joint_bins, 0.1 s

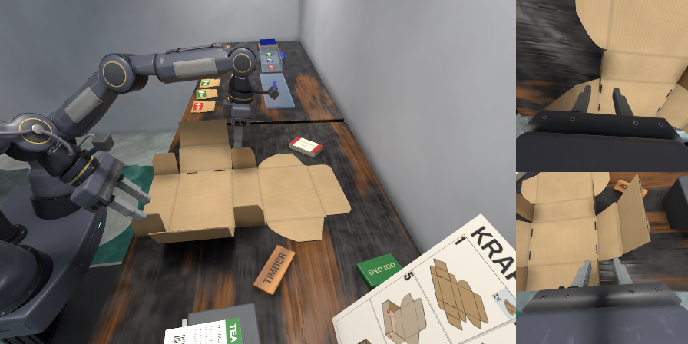R joints -20 -1 15 127 -53 44 66, 396 -120 895, 59 1 -81, -2 -100 -3, 40. L joints -15 58 -5 29 -13 104 10, 613 128 886, -14 -2 -99, -2 -100 3, 40. Torso joints 331. Base. Camera 598 -567 1307, 8 78 -61, 99 -12 -2

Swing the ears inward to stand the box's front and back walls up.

125 128 132 138 111 126 151 93 128 128 128 127 128 128 128 93 128 128 128 128
